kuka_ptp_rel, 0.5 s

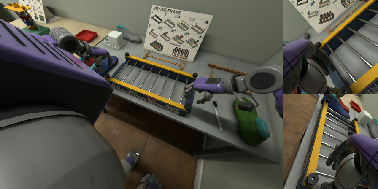R joints 103 33 -96 99 99 -47 -31, 446 18 146, 0 0 -100, 0 100 0, 34, tips 15 22 124, 23 71 125, 7 71 125, -10 40 66. L joints -36 56 54 122 65 -56 10, 323 474 146, 1 0 -100, -100 -10 -1, 34, tips 15 -23 124, 24 -72 126, 7 -72 126, -10 -40 66. Torso joints 466. Base. Head 40 57. Camera 119 44 541, 41 35 -84, 65 -76 0

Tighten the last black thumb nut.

R: PTP_REL {A1 0.19, A2 0.43, A3 -0.11, A4 0.92, A5 -0.42, A6 0.21, A7 0.60}
R: GRIP(33.9)
L: PTP_REL {A1 -0.25, A2 -0.63, A3 0.52, A4 0.58, A5 0.00, A6 -0.20, A7 -0.20}
SET_base({forward -1.4, left -0.8, turn_left 0.08})
